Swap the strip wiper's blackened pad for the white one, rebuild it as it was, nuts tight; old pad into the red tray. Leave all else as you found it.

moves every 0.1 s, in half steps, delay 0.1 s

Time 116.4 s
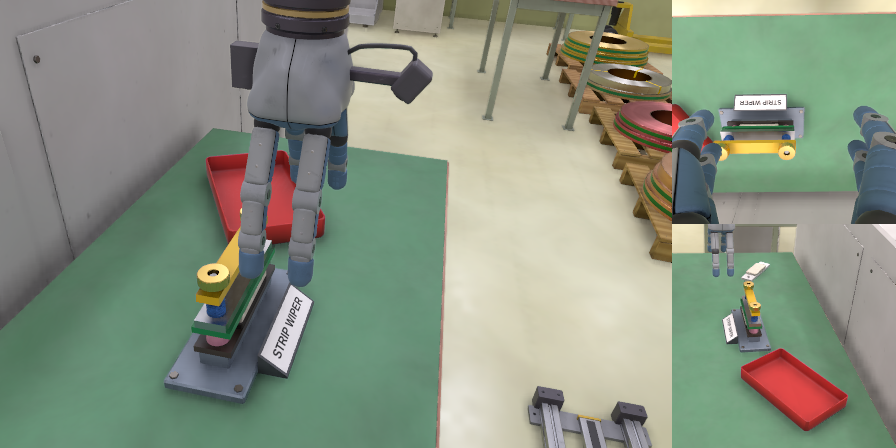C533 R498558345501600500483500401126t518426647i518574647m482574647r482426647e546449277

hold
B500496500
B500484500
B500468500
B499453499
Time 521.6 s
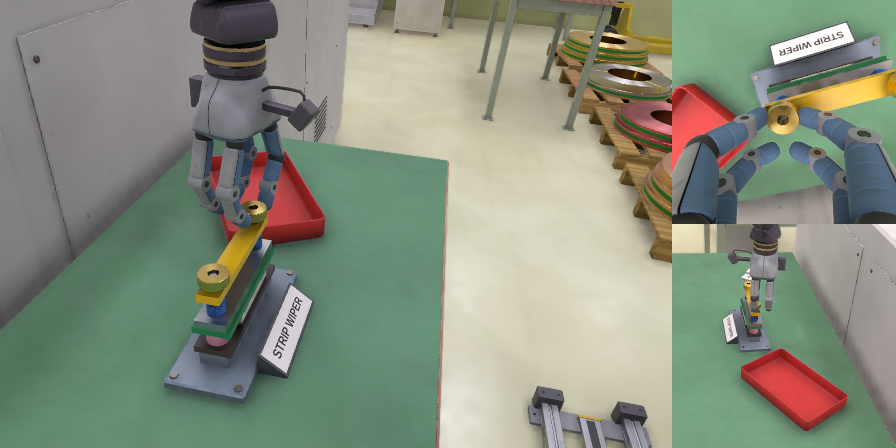C533 R479576377500600500478500402025t519479647i518520647m482513645r482487644e535458324

R500500482502386502500i502495499
R504500485502404502500t499509497i502491497m500497499r500503499
R505500489500428500500t500510496i502488496m500494498r500506497
R501500494500460500500t500511496i502486496m500493498r500507497
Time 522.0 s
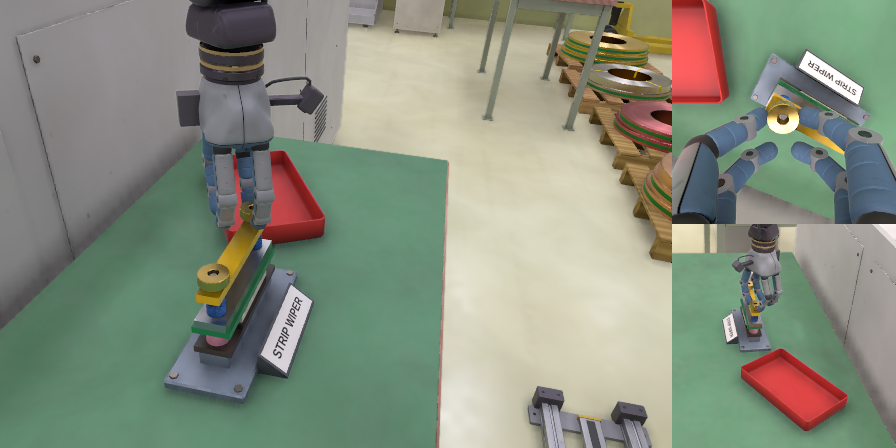C533 R479576374500600500548501412025t518480647i518521646m482513644r482487645e536457322

Rt500509497i502489497m500497499r500503499
Rt499510497i502488496m500498500r500502500
Ri502487496m500499500
Rt499508498i502490497
R500500500500506500500t500503499i501497499
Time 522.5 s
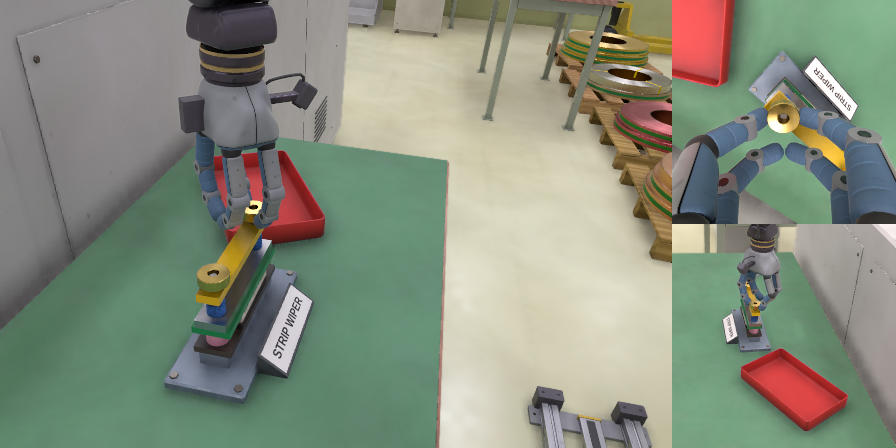C533 R480576373500600500558500418024t519480647i518520646m482508643r482492643e536457322

R500500500500514500500t501500500i500501500m500501500r500499500
R498500502500528500500t500499500m500502500r500498500
R497500506500544500500i500501500
R497500510498574500500t500500499i500501500m500502500r500498500
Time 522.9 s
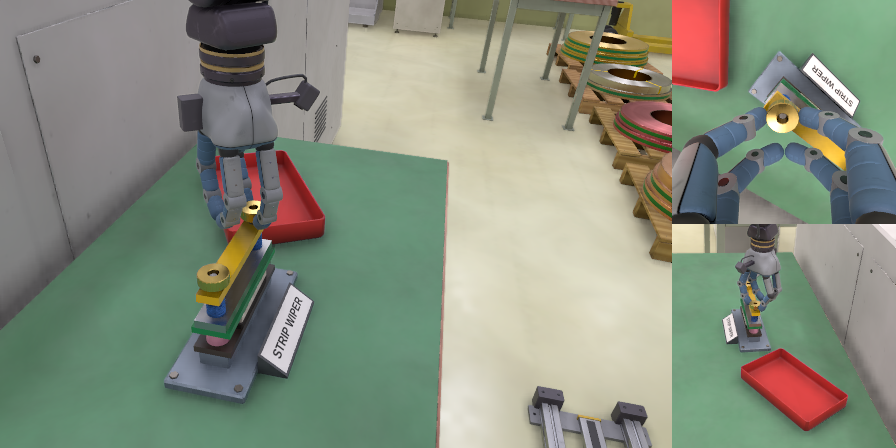C533 R479576374500600500546501411028t519478647i518521647m482509643r482491643e536457323

R498500514498600500500t500498499i500503500m500504500r500496500
R500500518498612498500t500494499i500507500m500511502r500489502
R502500518498616498500t500492500m500515503r500485503
R508502517500616500500t500495500i500504500m500514503r500487503
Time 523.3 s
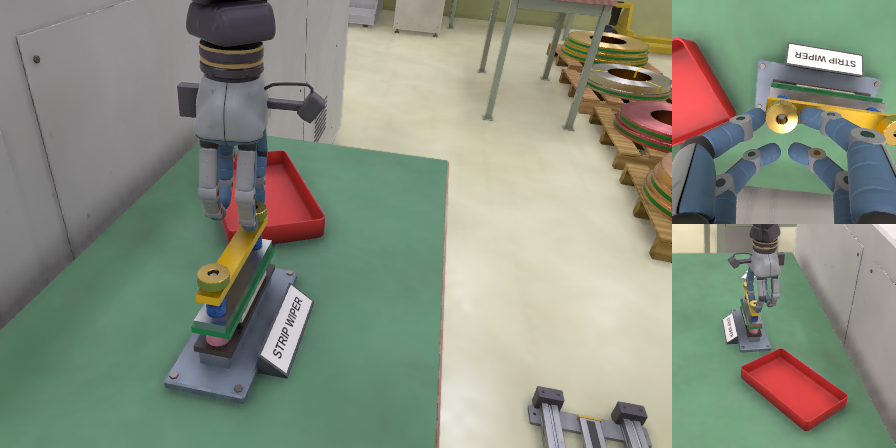C533 R479576377500600500479500402036t519474646i518526647m482515644r482485644e535458325

R510502515500616500500t500499500r500491502
R514500513500616500500t500502500m500505501r500495501
R513500511498618500500
R517498506498618500500r500498500
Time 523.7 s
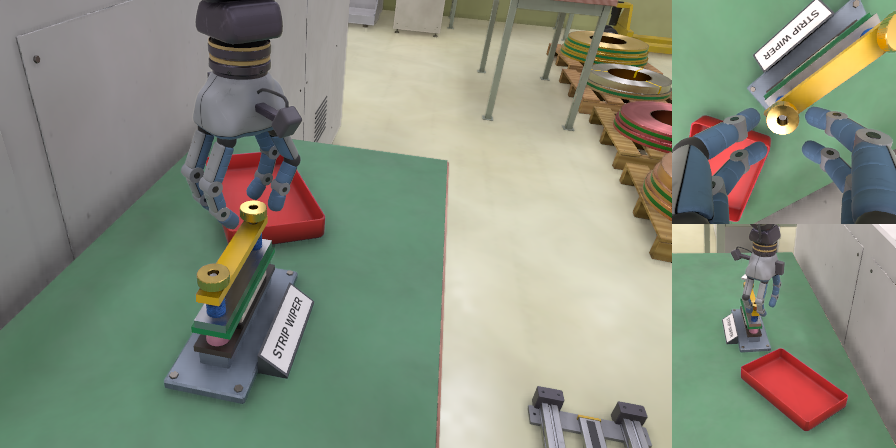C533 R481576380500600500415500448041t519471647i518528647m482527646r482474646e536458326

R516500502498616500500m500501500
R518500500500616498500
R518502498500616498500
R515500492498616500500
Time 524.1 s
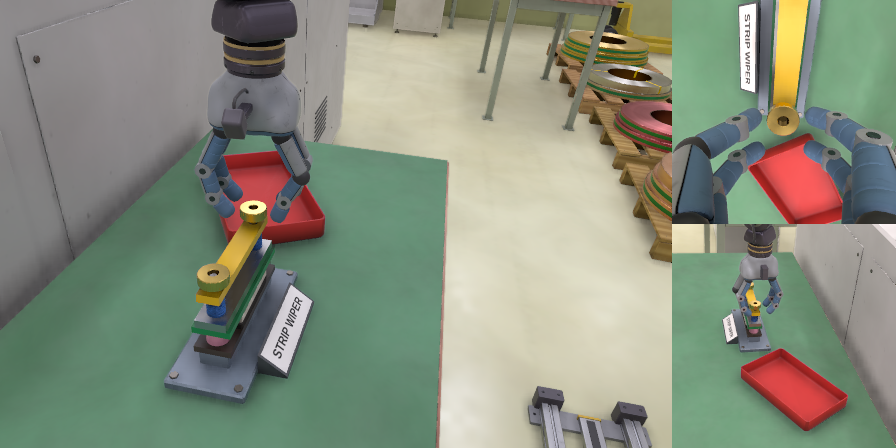C533 R484576380500600500401500517040t519472647i518528647m482528646r482472646e538457325

R515500488498616500500
R511500487500616500500
R509500487500610500500
R505500489500572500500
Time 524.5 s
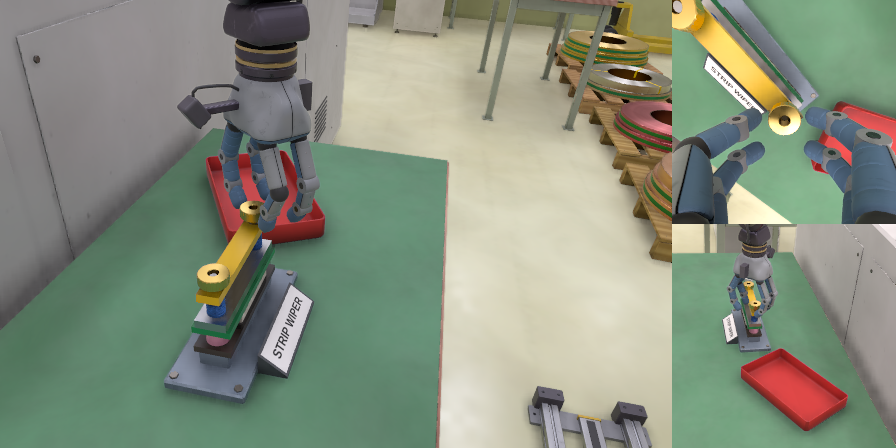C533 R487576378500600500445500583040t519472647i518528647m482528646r482472646e539456324

hold
hold
R500500500500500500500
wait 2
Rt500502500i500498500m500499500r500501500
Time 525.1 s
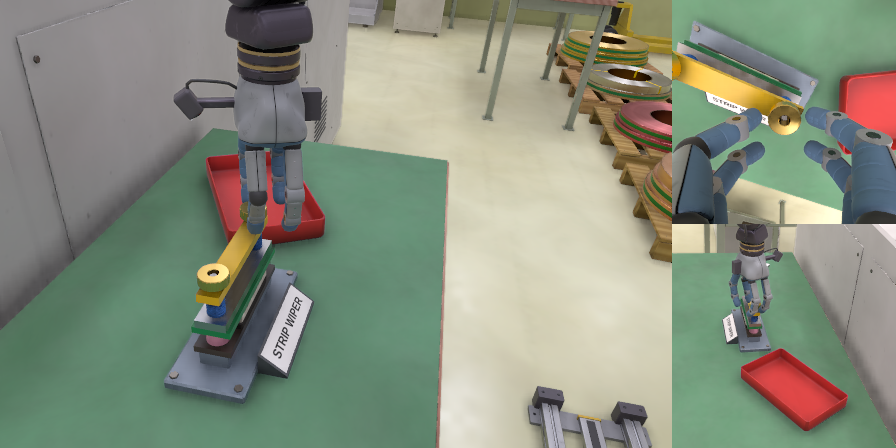C533 R488576377500600500474500596039t519473647i518528647m482528646r482472646e540455323

Rt500505500i500495500m500495500r500505500
Ri500495500r500508500
Rt500505500i500495500m500495500r500504500
Rt500505500i500495500m500495500r500504500
Rt500505500i500495500m500495500r500504500
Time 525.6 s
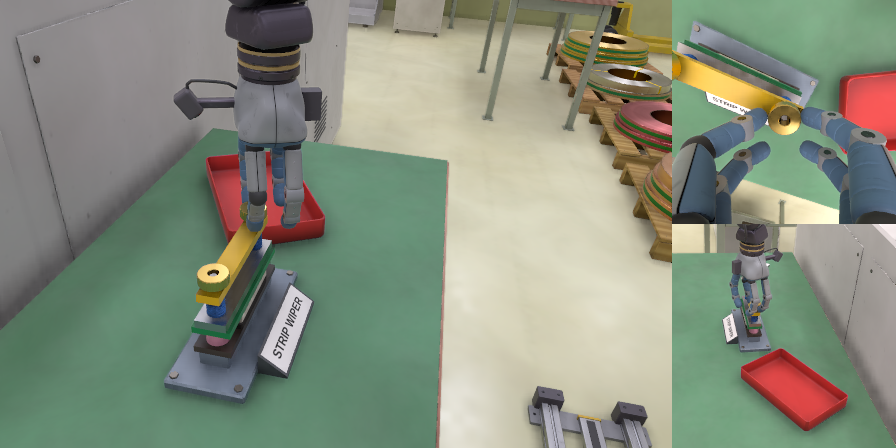C533 R488576377500600500474500596029t519478647i518523647m482523646r482478646e540455323

Rt500501500i500497499m500499500r500502500
Rt500504498i500491497m500494498r500507498
Rt500509496i500485494m500489495r500512495
R500500500t500511496i500483494m500486495r500514495
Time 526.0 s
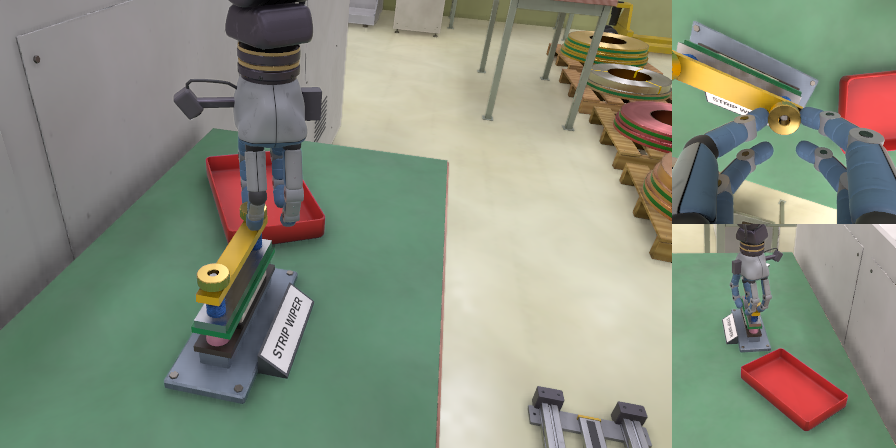C533 R488576377500600500474500596025t519480646i518521646m482516645r482485645e540455323

R500500500500498500500
R500498502500490500500t500511496i500482494m500494498r500506498
R498498504500478500500
R497498506500458500500
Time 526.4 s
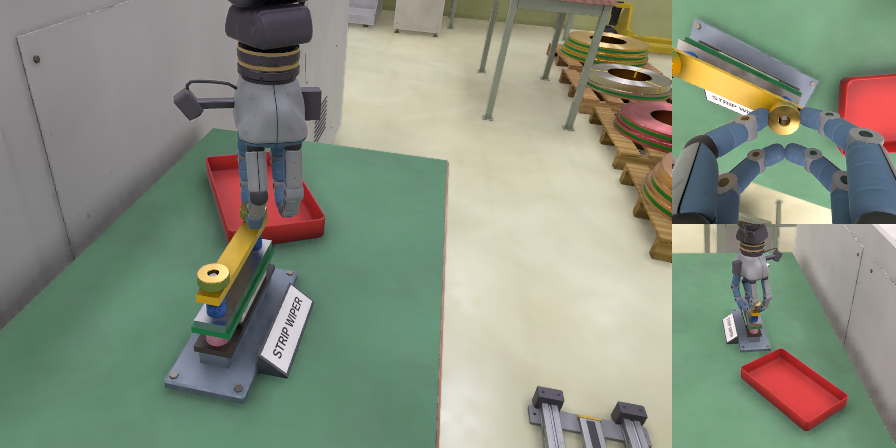C533 R487576377500600500467500594024t519481646i518521646m482507642r482493642e540456323

R497498508500440500500
R493500511500420500500
R491500511500404500500
R487500510500396500500
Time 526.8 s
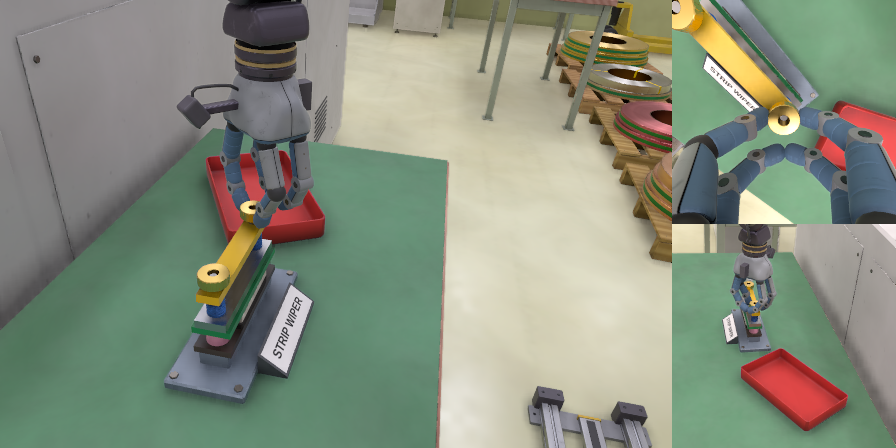C533 R486576379500600500424500565024t520481646i518520646m482507642r482494642e539457325

R487498508502394502500
R487498508502392502500
R485498506502392500500i501485495m500498500r500501500
R484500502500394500500
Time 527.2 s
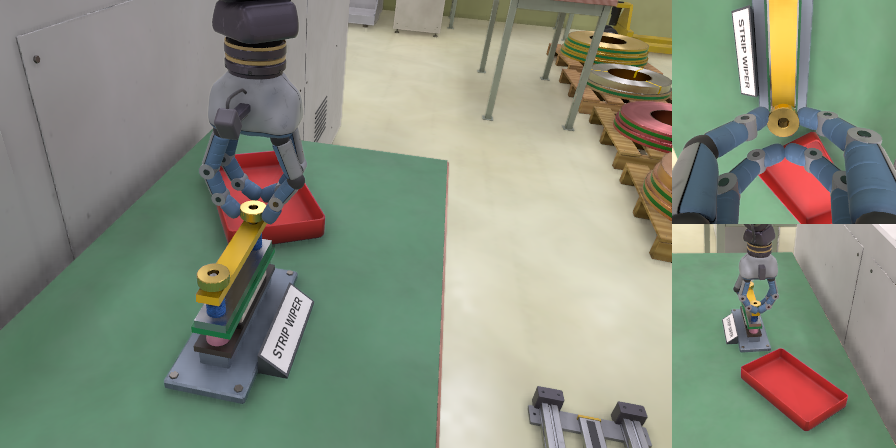C533 R483576380500600500400500497023t520481646i518520646m482507642r482493642e537458325

R484500500500394500500
R484500498502394502500t498511497i501486496m500499500
R485500494502394502500t498510497i501487496r500501500
R487498491502394502500i501487496m500501500r500499500
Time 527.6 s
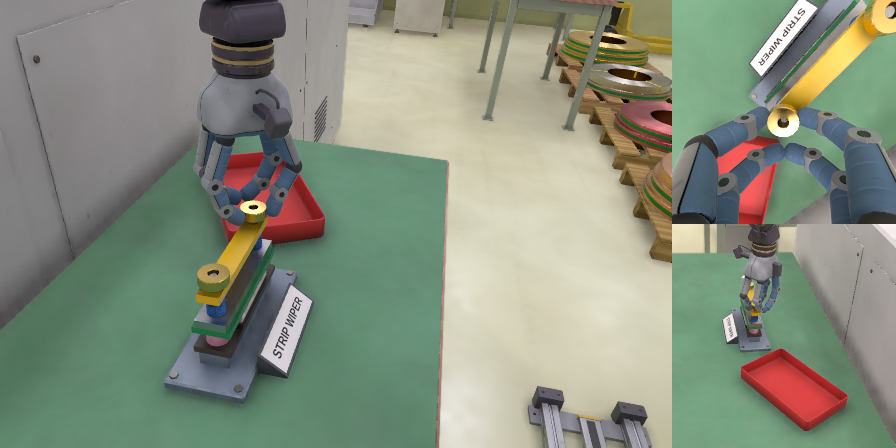C533 R480576379500600500428500431024t520480647i518520647m482507642r482493642e536458325

R490500487502394500500t499509497i502488496m500502501r500499501
R492500485502394502500t499508497i502490496m500503501r500497501
R494500485500394500500t499507498i502491497m500504501r500497501
R500500482500394500500i502492497r500496501
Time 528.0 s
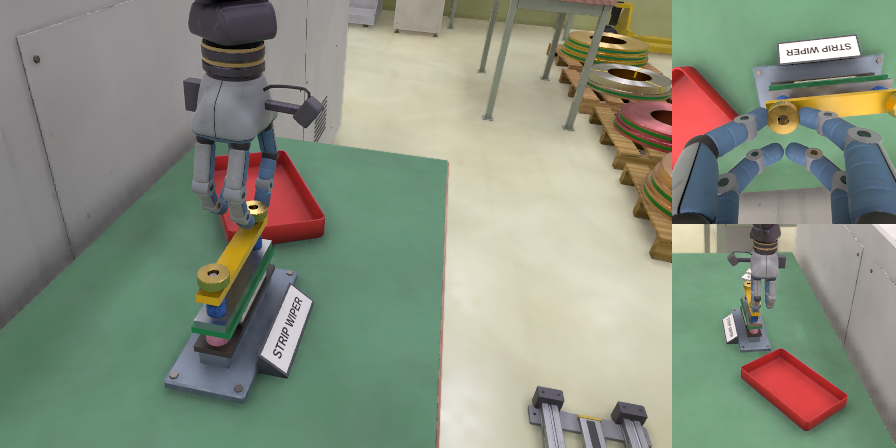C533 R479576377500600500484500401024t519480647i518520646m482509643r482491643e535458324

R498500484500396500500i502491497m500501500r500499500
R502500486500410500500t499511496i502488496m500497499r500502499
R503500490500432500500t499513495i502486495m500495498r500505498
R503500494500462500500i502484495m500494498r500506498
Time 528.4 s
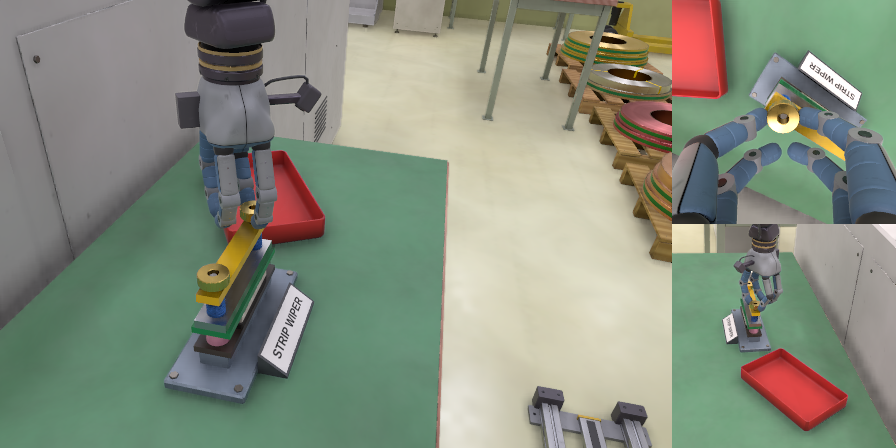C533 R479576373500600500552500415024t518480647i518520646m482509643r482491643e536457323

R502500498500484500500i502485495
Rt500512496i502486495m500499499r500502499
Rt500511496i502487496m500501500r500501500
R500500500500502500500t500508497i501490497r500499500
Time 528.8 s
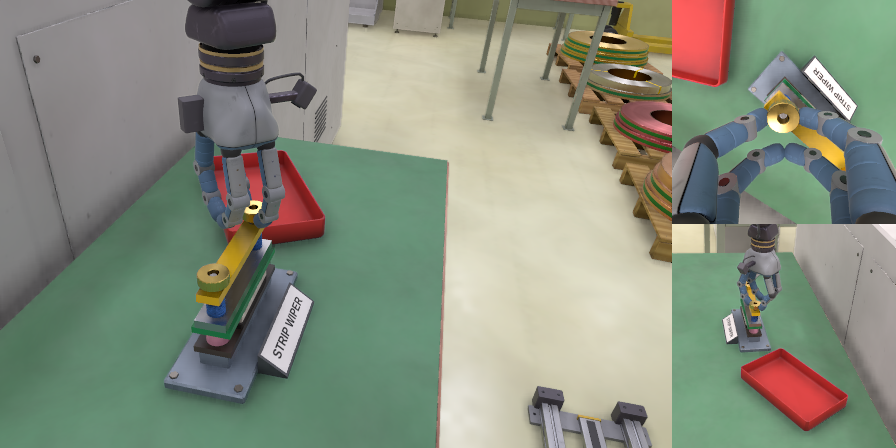C533 R479576373500600500558500419024t519480646i518520646m482508642r482493642e536457322

R500500500500506500500t500503499i500497499m500499500r500499500
R500500502500514500500t499500500i500501500m500499500
R498500504500528500500t499500500m500499500
R497500506500544500500t500499500i500501500m500501500r500499500
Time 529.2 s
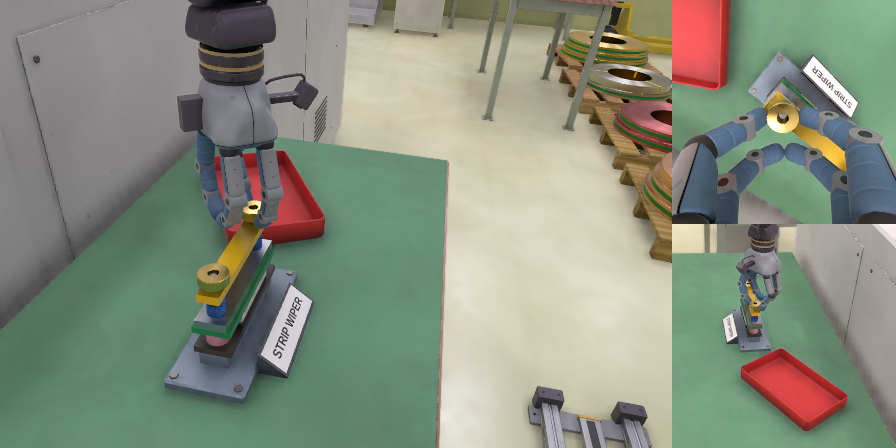C533 R479576374500600500549500413027t518478647i518521646m482507642r482492642e536457323

R497500510500572500500i500501500m500502500
R498500514500598500500t500497499i500503499m500504500r500497500
R500500516500612500500t500494499i500506500m500511502r500489502
R502500516498614500500t500493500i500506500m500515503r500484503
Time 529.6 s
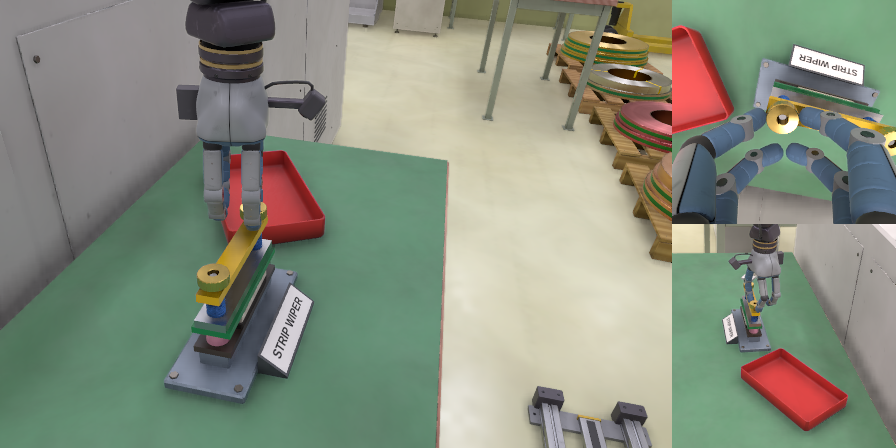C533 R479576376500600500490500401033t518475646i518524646m482511643r482489642e535458324

R506500517498616500500t500496501m500515504r500485504
R510500515498616500500t500500501r500489503
R512500513500616500500t500501500m500506501
R513500511500614500500
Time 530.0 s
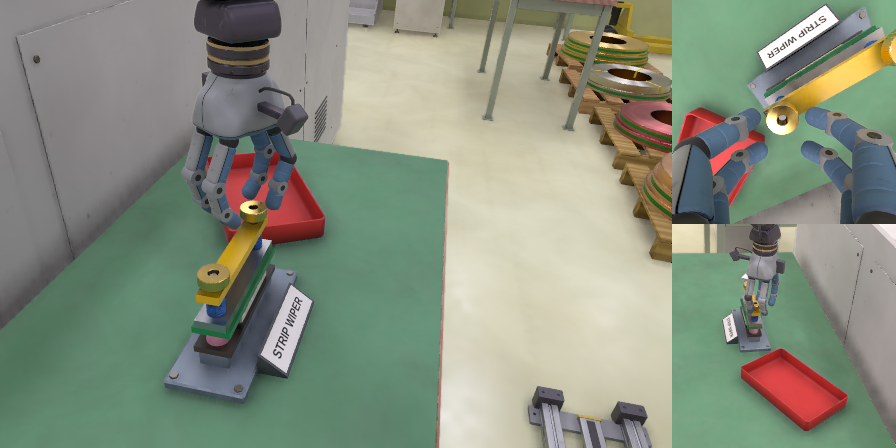C533 R481576379500600500421500439040t518472647i518528646m482526646r482474646e536458325

R515502506498614498500m500502500r500498500
R519500504498614500500
R518500500500616500500
R518500498500616500500
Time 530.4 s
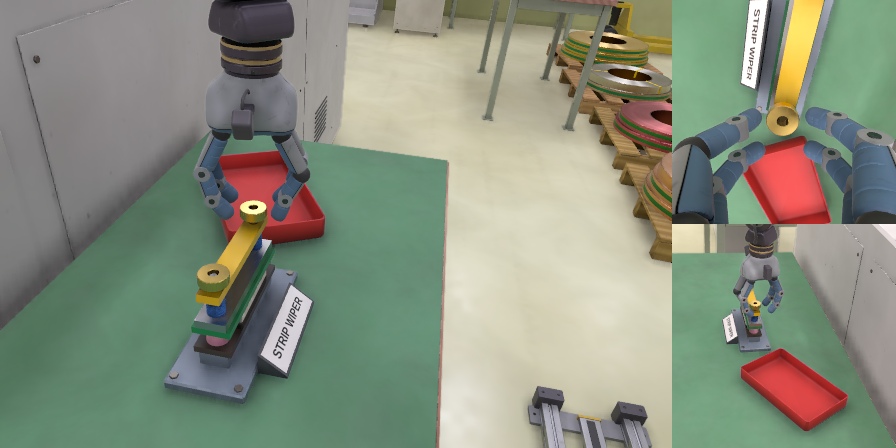C533 R484576380500600500401500514040t518472647i518528646m482527646r482472646e538457325

R515502494498614500500
R515500490498614500500
R511498487498616500500
R508500485500616498500
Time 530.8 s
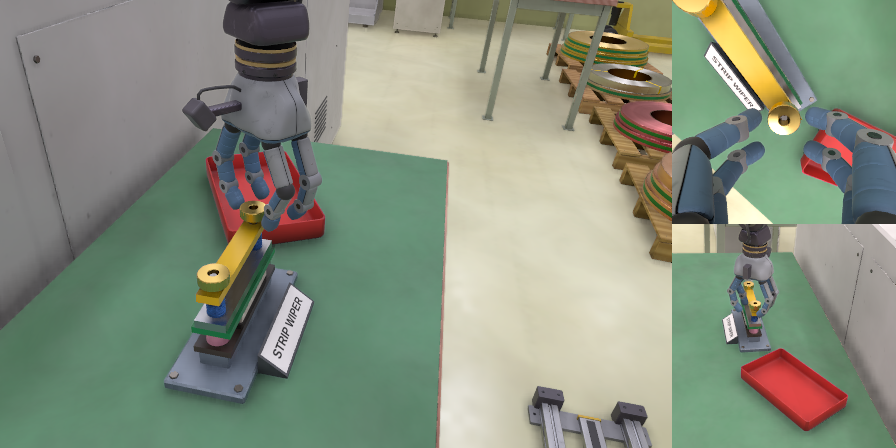C533 R487576378499600500442500581040t518472647i518528646m482527646r482472646e540456324

R506502483498614498500
R502500484498614500500
R500500484500616500500
R496500482500616500500
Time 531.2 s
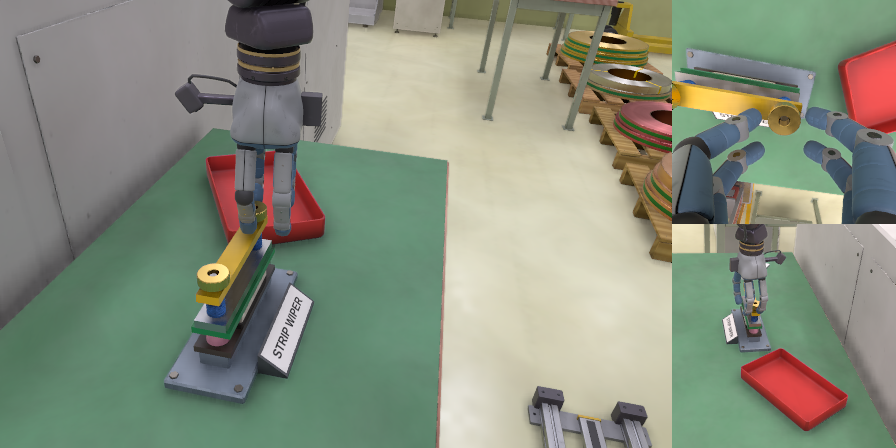C533 R488576375500600500519500598040t518472647i518528646m482527646r482472646e540455322

R492500483498614500500
R490500485498614500500
R487500489498616498500
R485500492500616498500
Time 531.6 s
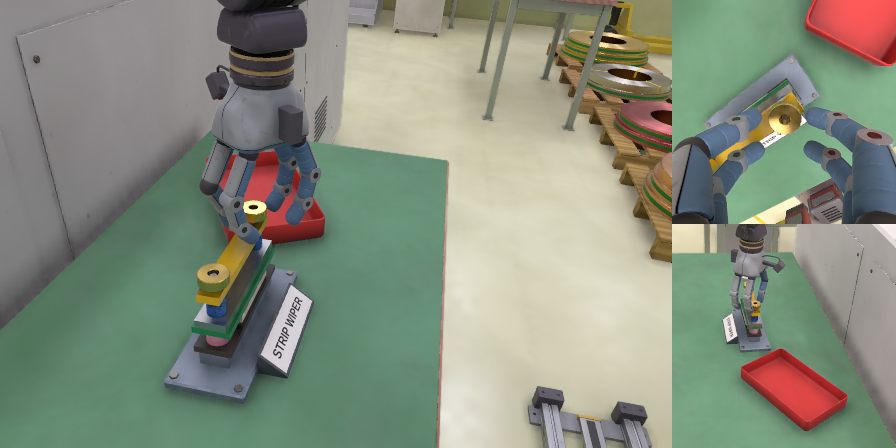C533 R486576372500600500584500555040t518472647i518528646m482527646r482472646e539455321

R483500496500614500500
R484500498500614500500
R482500500498616500500
R484500502498608500500
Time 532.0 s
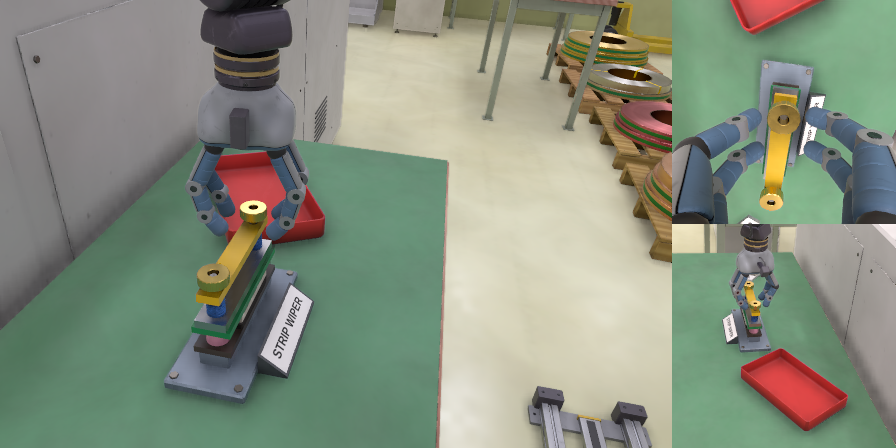C533 R482576371500600500597500478040t518472647i518528646m482527646r482472646e538456321

R490500503500570500500
R496500502500530500500
hold
R500502500500500500500
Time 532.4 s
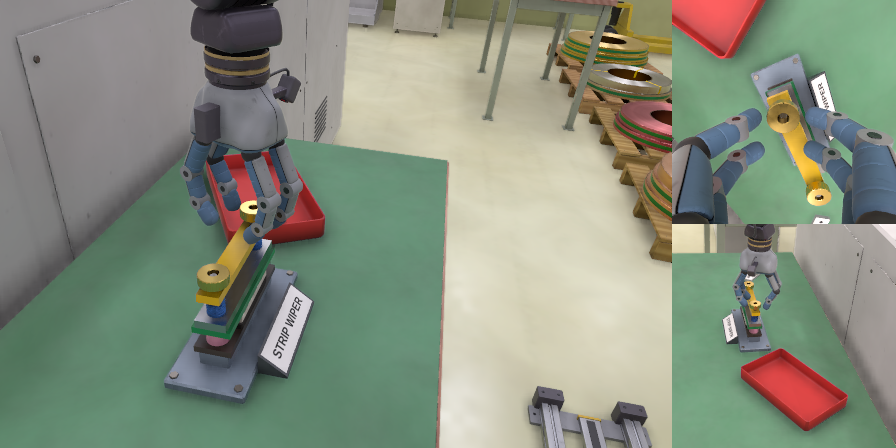C533 R481576372500600500585500448040t518472647i518528646m482527646r482472646e537456321

Rt500502500i500499500m500499500r500502500
R500500500t500505500i500495500m500496500r500505500
Ri500492500m500492500r500508500
Rt500505500i500496500m500496500r500505500
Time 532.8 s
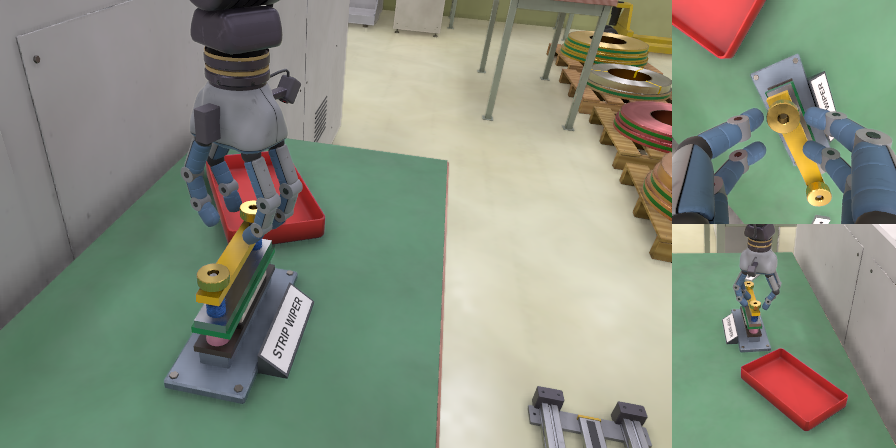C533 R481576372500600500586500448033t518476647i518524646m482524646r482476646e537456321

Rt500505500i500496500m500496500r500505500
Rt500505500i500496500m500496500r500504500
Rt500503499i500494499m500495499r500505499
Rt500507497i500488496m500489496r500510496
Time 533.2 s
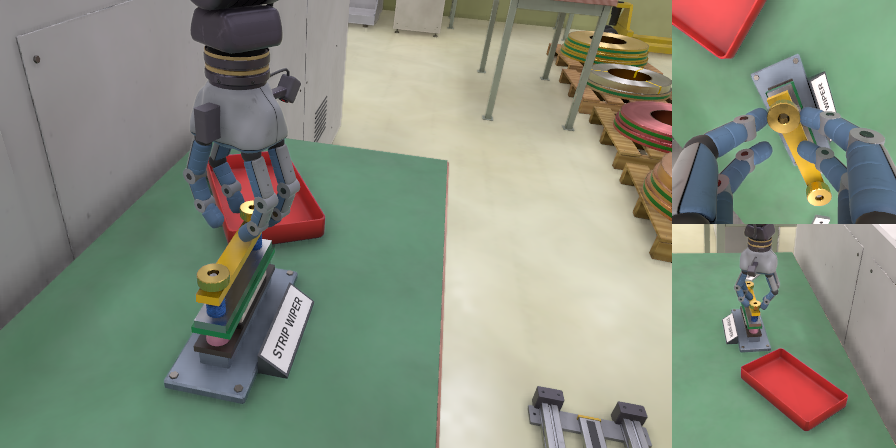C533 R481576372500600500586500448026t518479647i518521647m482519646r482481646e537456321

Rt500511495i500483494m500486494r500515494
Ri500484494r500512495
R500500500500498500500t500512496i500483494m500492497r500509497
R502500500500490500500m500496499r500504499
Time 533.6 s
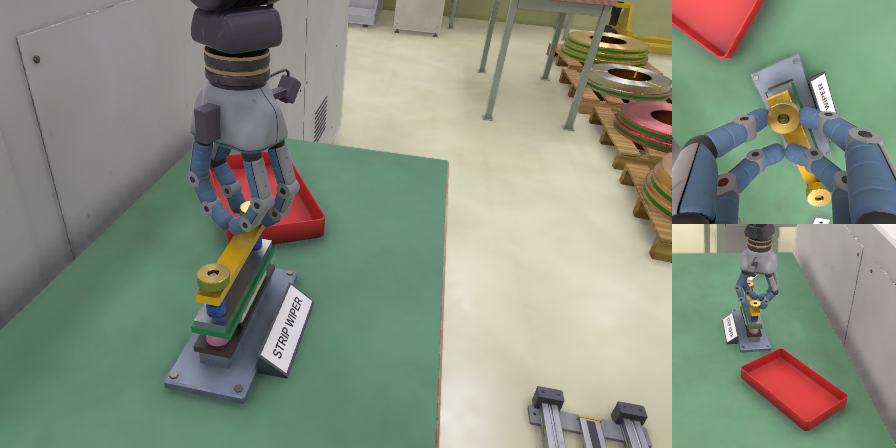C533 R481576372500600500586500449024t518480646i518520646m482507641r482493641e537456321

R504500498500478500500m500497500
R506500497500460500500
R510500497500440500500
R514500498502414500500
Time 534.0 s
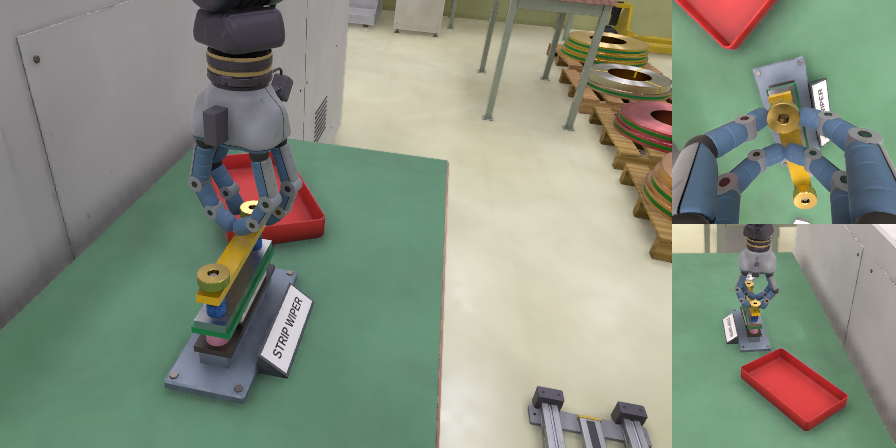C533 R482576371500600500596500473024t519480646i518520646m482507642r482494642e537456321

R516498500502394500500
R516500502500384500500
R517500504500382500500
R513500511500382502500t499510497i500485495m500498500r500502500
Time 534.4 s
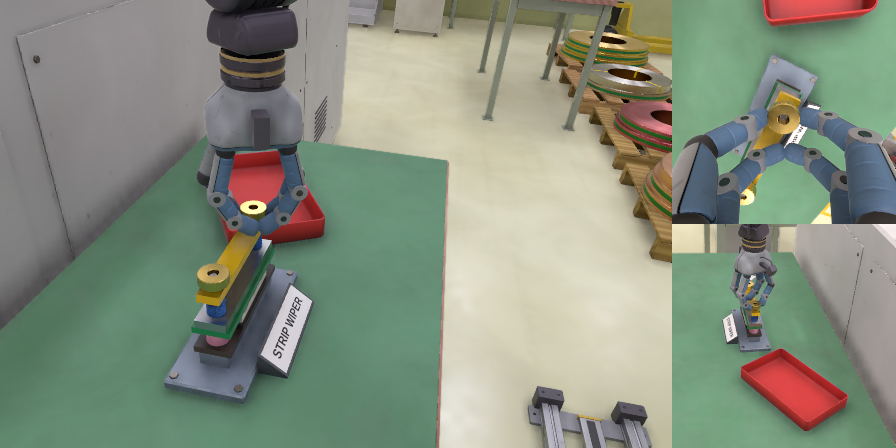C533 R485576372500600500588500547024t519480646i518520646m482507642r482494642e539455321

R513500511500382500500m500499500r500501500
R510500515502382500500t499509497
R508500515502380500500t499508497i501487496m500501500r500499500
R504498516500382500500t499507498i501488497m500502501r500498501
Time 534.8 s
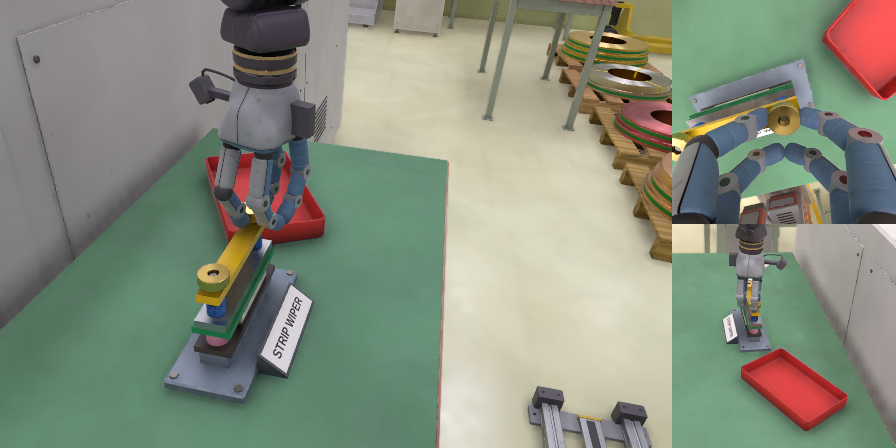C533 R488576375500600500526500597024t519480646i518521646m482507643r482493643e540455322

R498500516500382500500t499506498i501489497m500503501r500497501
R498500516500382500500i501490497m500503501
R494500517502382502500i501490497
R492500515502382500500
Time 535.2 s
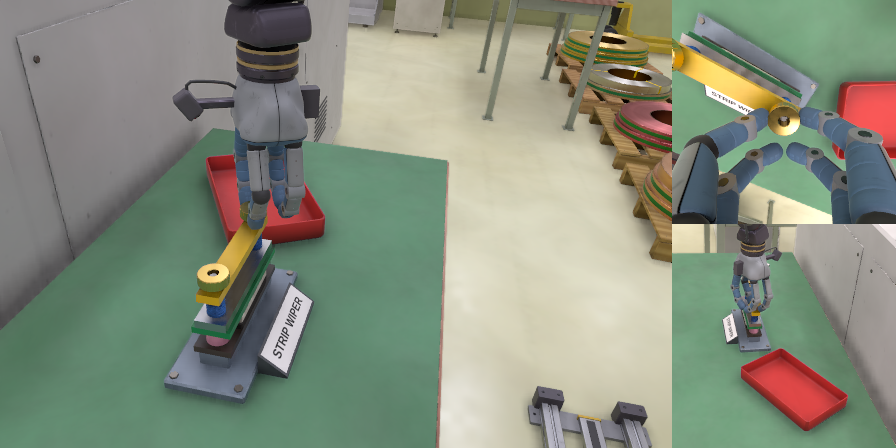C533 R487576378500600500447500585025t519480646i518521647m482510644r482490644e539456324

R489500513502382500500t500507498i501489497m500499500
R483500508500382500500t500508497i501487495m500498499r500502499
R483498506500382500500t500509497i501486495m500497499r500503499
R482500502502382500500i501487495
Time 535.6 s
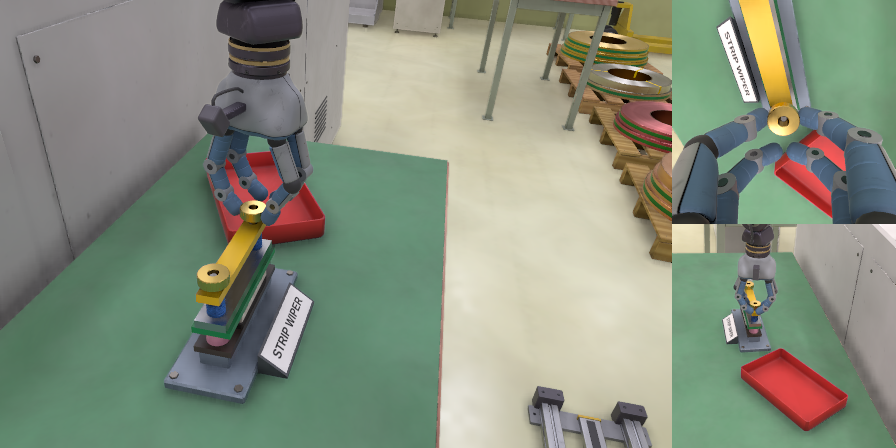C533 R484576380500600500404500529024t519480646i518520646m482509643r482491643e538457325

R482500500502382502500i501487496
R484500498502382502500i501489497
R483500494500382500500t499508497i501489497m500501500r500499500
R485498492502382500500i501489496
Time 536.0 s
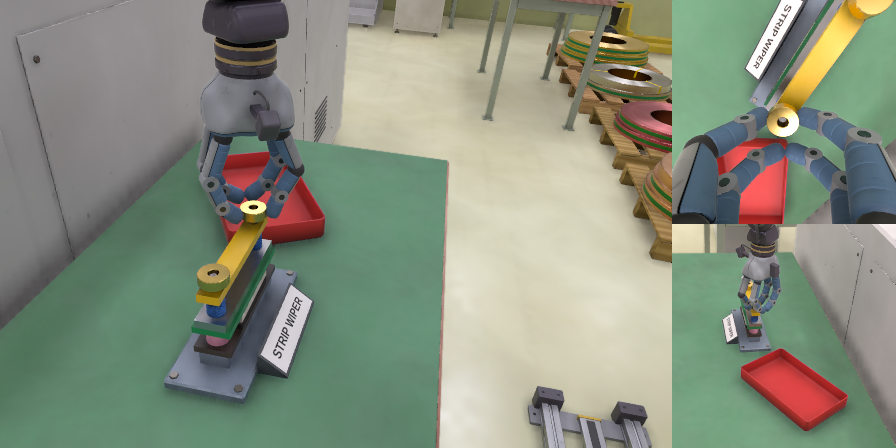C533 R481576379500600500419500441024t520479647i518519646m482508643r482493643e536458325

R485500490502382500500i501490497r500498501
R492498485502382502500t499507498i502490497m500501501
R492500483500382502500t499510496i502487495m500498499r500502499
R500500482500382500500t499510497i502488496m500499500r500502499
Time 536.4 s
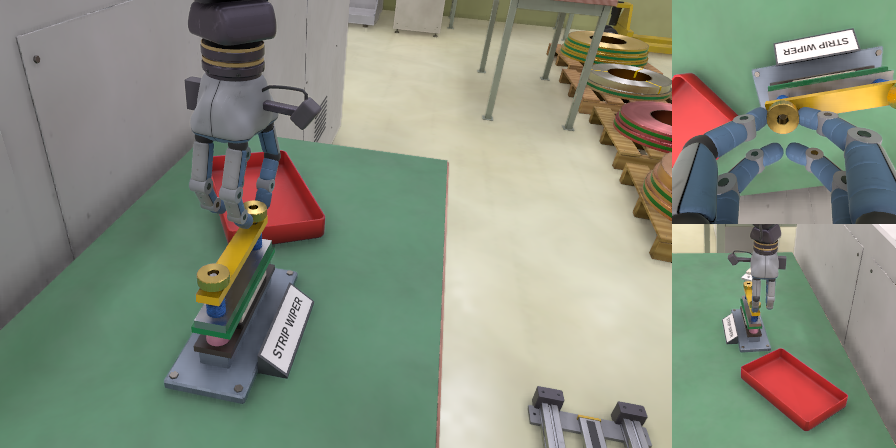C533 R479576377500600500478500403025t519479647i518520646m482509643r482491643e535458324

R500500482502386500500i502487496m500497499r500503499
R504500485502404500500t499511496i502485495m500497499r500503499
R505500489500428500500i502485495
R501500494500460500500t499511496i502486495m500499499r500501499
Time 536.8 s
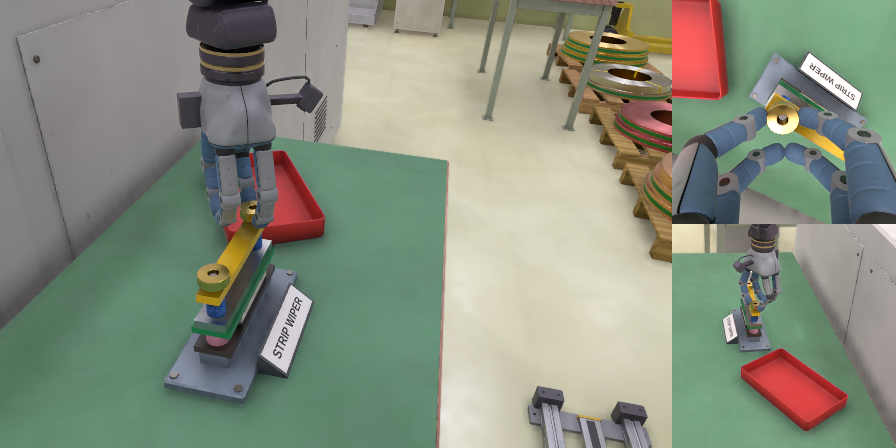C533 R480576374500600500552500415024t519479646i518520646m482507643r482493642e536457322

R500500498500484500500t499510497i502487496
R500500500t499509497i502488496r500499500
Rt499510497i502487496r500501500
Rt500508498i502490497r500501500
R500500500500506500500t500503499i501497499m500500501r500501500
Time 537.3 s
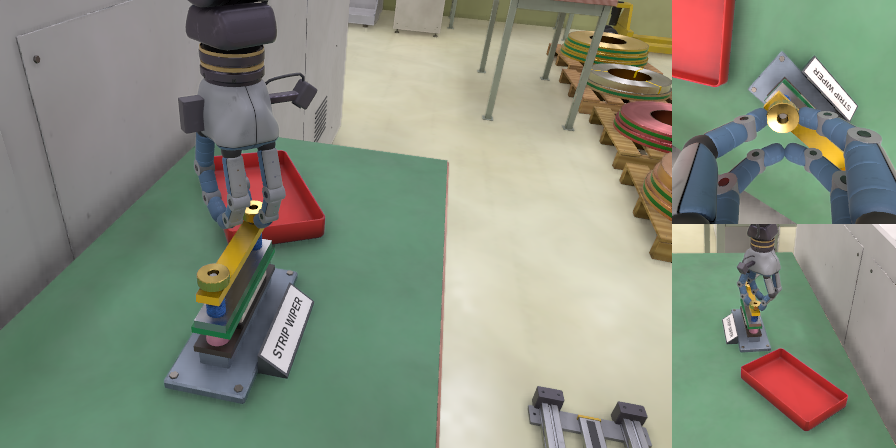C533 R480576373500600500558500418024t518479646i518520646m482507642r482493642e536457322

R498500502500514500500t500499500i500501500m500501500r500500499
R498500504500528500500r500499500
R497500506500544500500t500499500i500501500m500501500
R497500510498572500500m500502500r500498500
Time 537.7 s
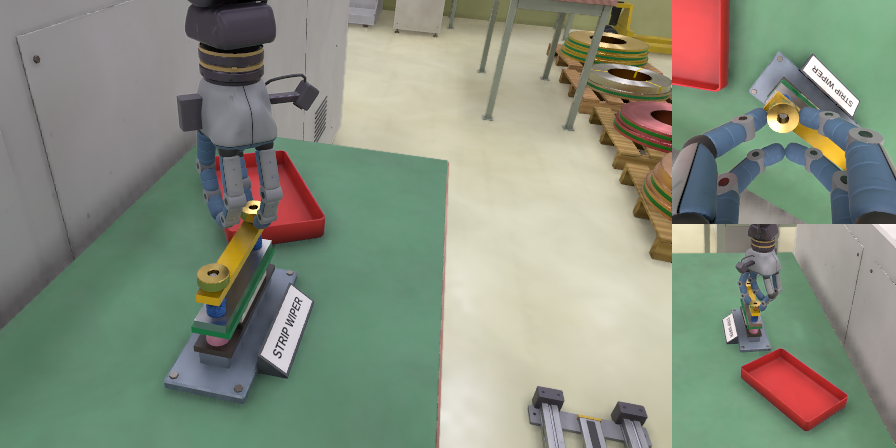C533 R479576374500600500546500411028t519478647i518521647m482508642r482493642e536457323

R498500514498596500500t500497499i500503499m500504500r500496500
R500500516498608500500t500493500i500506500m500511502r500488502
R502500516500610500500t500493500i500507500m500515503r500484503
R506502515500612498500t500497500i500504500m500514503r500485503
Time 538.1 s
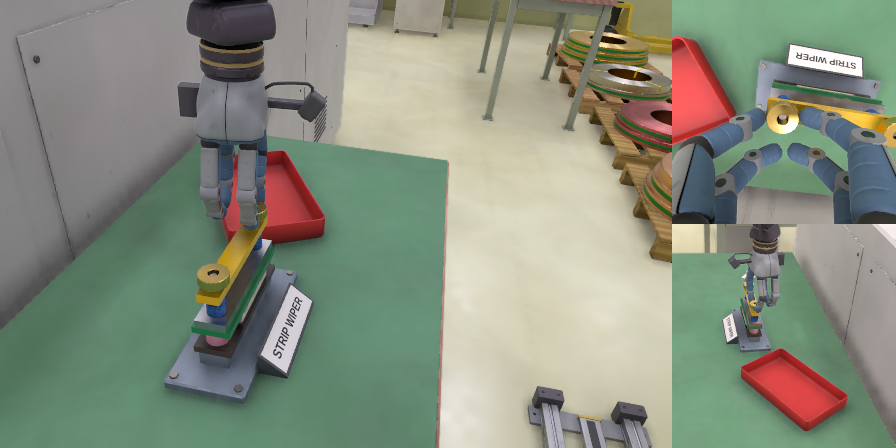C533 R479576377500600500482500402036t519473646i518525646m482514643r482486643e535458324

R508500515500612498500i500502500m500510502r500490502
R512500513498612500500
R513500511498612500500m500503501r500497501
R515500508500612500500m500502501
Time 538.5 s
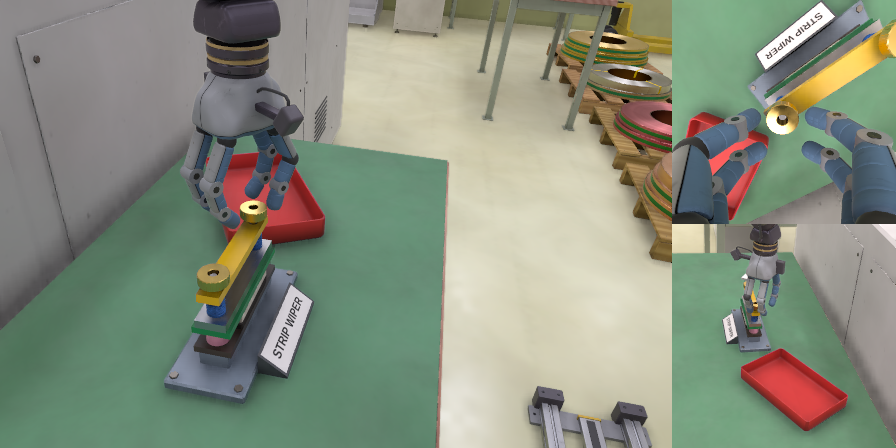C533 R481576379500600500417500444040t519471646i518528646m482526646r482474646e536458326

R517502504500612500500
R518500500500612500500
R516500498498612500500
R515500494498612500500
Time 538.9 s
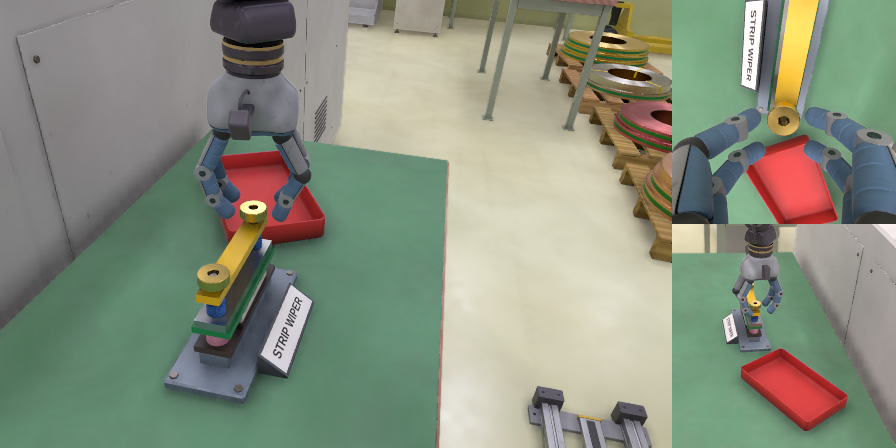C533 R484576380500600500402500518040t519471646i518528646m482528647r482473646e538457325

R515500492498612500500
R513500488500612500500
R509500489500604500500
R505500491500568498500
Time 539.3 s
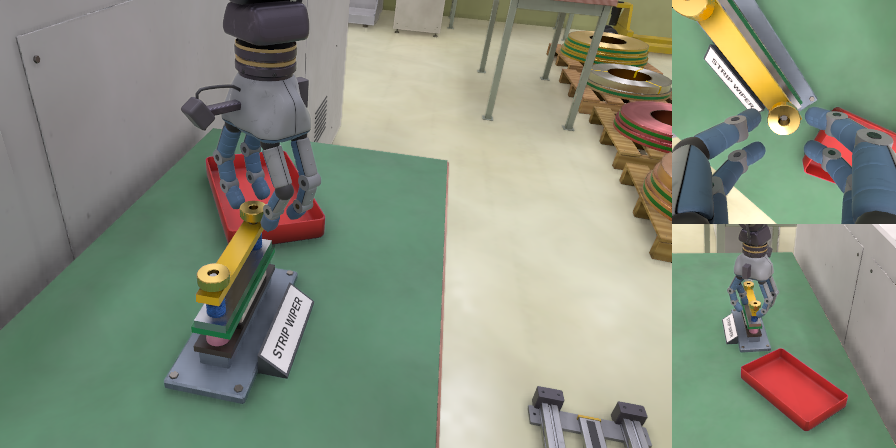C533 R487576378499600501443499582040t519471646i518528646m482528647r482473646e540456324

hold
R500500498500504500500
hold
hold
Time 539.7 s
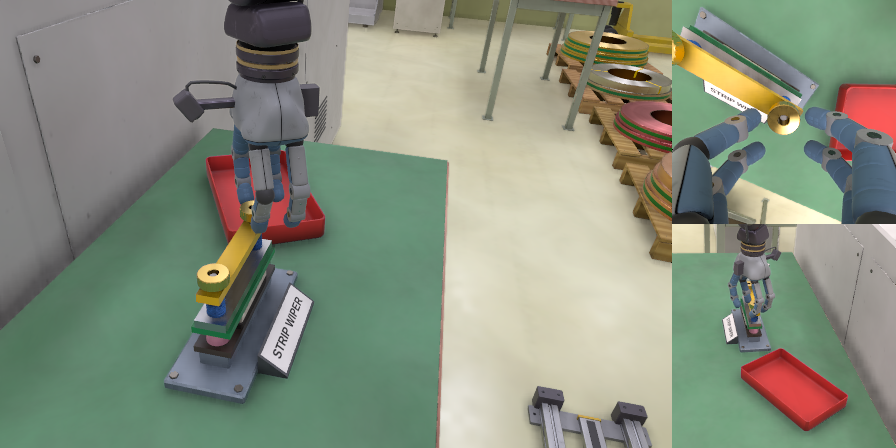C533 R487576377500600500461500592040t519471646i518528646m482528647r482473646e540456324

Rt500501500i500499500m500498500r500501500
Rt500505500i500495500m500495500r500504500
Rt500508500i500492500
Rt500504500i500496500m500495500r500504500
Rt500504500i500496500m500495500r500504500
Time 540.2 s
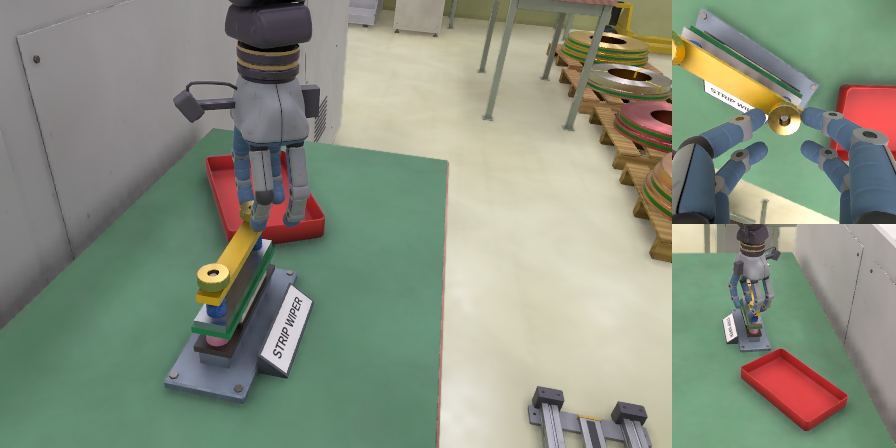C533 R487576377500600500461500592030t519477646i518523646m482524647r482476646e540456324

Rt500504500i500501500m500495500r500504500
Rr500504500
Rt500501499i500497499m500497499r500502499
Rt500504498i500491497m500493497r500506498
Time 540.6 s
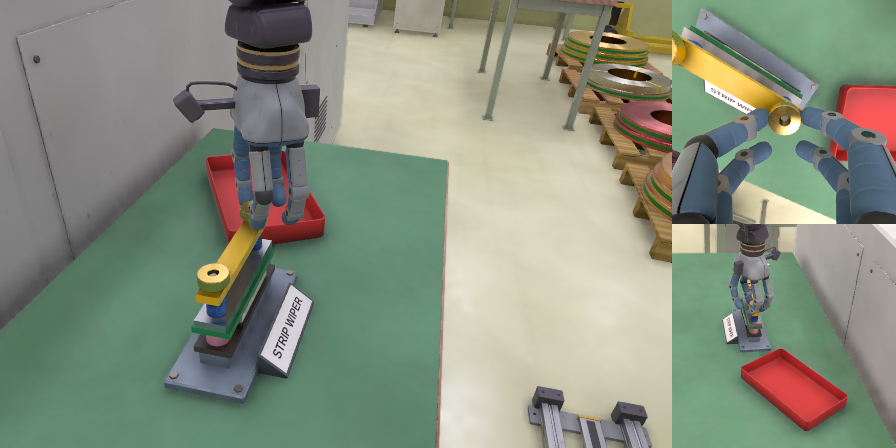C533 R487576377500600500461500592028t519480647i518524647m482519647r482480646e540456324

R500500502i500491498m500494498
Rt500505499
R500500502500492500500m500497500r500503500
R498500502500478500500t500506499r500502500
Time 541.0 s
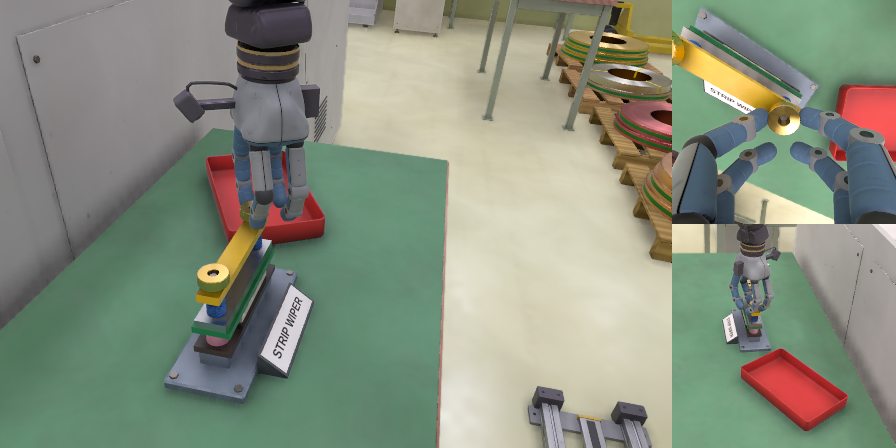C533 R487576378500600500461500592026t519479646i518521646m482513644r482485644e540456324

R497500506500458500500t500506498i500492498m500498499
R495500509500438500500
R491500509500414500500t500505498i500493498m500501500
R487500510500396500500r500499500
